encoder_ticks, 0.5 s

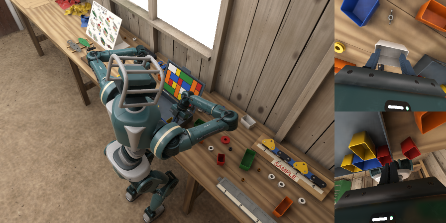R joints 95 23 -104 114 -57 79 -96, 247 -40 86, -54 0 -84, -1 -100 1, 3. L joints 105 81 -108 106 -89 86 -144, 398 429 91, 0 0 -100, 20 -98 0, 53. Torso joints 382. Base. Camera -382 -656 1274, 44 46 -77, 73 -68 1
3131,2312,863,3347,1401,2946,955,3,3244,2971,818,3250,1039,3030,408,53,382,0,0,2048

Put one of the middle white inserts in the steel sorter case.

3206,2457,851,3262,1312,3028,803,42,3336,2904,809,3437,1100,3073,580,56,379,0,0,2048
